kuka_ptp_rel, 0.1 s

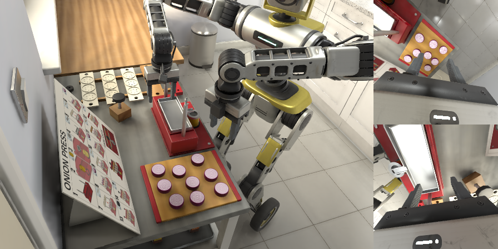R joints 112 43 -116 108 -78 75 -6, 424 -181 126, 0 0 -100, 91 -41 0, 72. L joints 125 27 -121 86 -54 83 -130, 467 137 227, -8 -1 -100, -4 100 0, 58. Torso joints 373. Base. Camera 990 495 801, -54 -51 -67, -73 68 6

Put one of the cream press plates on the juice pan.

R: PTP_REL {A1 -0.28, A2 1.41, A3 -0.26, A4 -3.68, A5 0.23, A6 0.76, A7 -4.94}
L: PTP_REL {A1 -2.25, A2 -1.86, A3 -1.51, A4 -3.34, A5 2.18, A6 -1.73, A7 6.41}
